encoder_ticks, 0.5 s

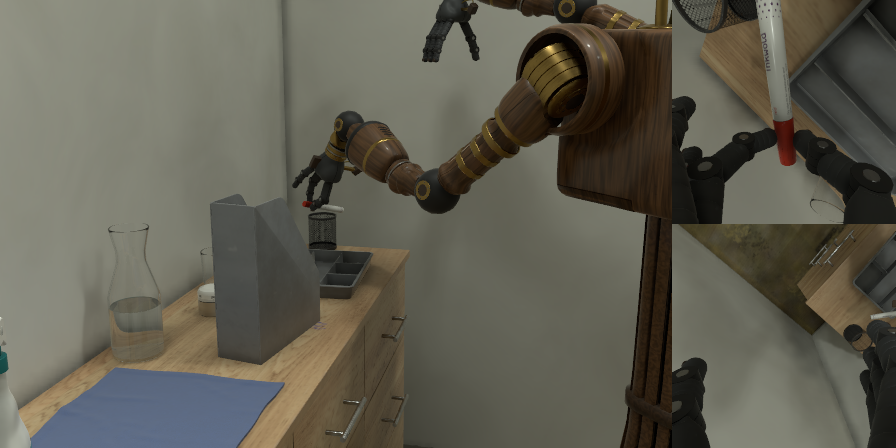R joints 111 -21 6 8 -115 -66, 666 20 539, 0 0 -100, 0 100 0, 126, tips 0 -75 145, 23 74 147, 0 74 147, -23 74 147. L joints 41 14 73 0 -87 -12, 748 408 173, 44 23 -87, -90 14 -42, 11, tips 0 16 144, 23 -77 145, 0 -13 145, -23 -78 145. Torso joints 771. Camera -970 1295 580, 85 -47 -24, -49 -87 -1
3314,1803,2114,2144,734,1295,126,0,-75,145,23,74,147,0,74,147,-23,74,147,2516,2205,2878,2046,1061,1913,11,0,16,144,23,-77,145,0,-13,145,-23,-78,145,771

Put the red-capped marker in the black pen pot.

3313,1804,2115,2144,734,1295,126,0,-75,145,23,74,147,0,74,147,-23,74,147,2552,2112,2819,1904,1289,1636,0,0,0,137,23,-78,145,0,11,133,-23,-78,145,771
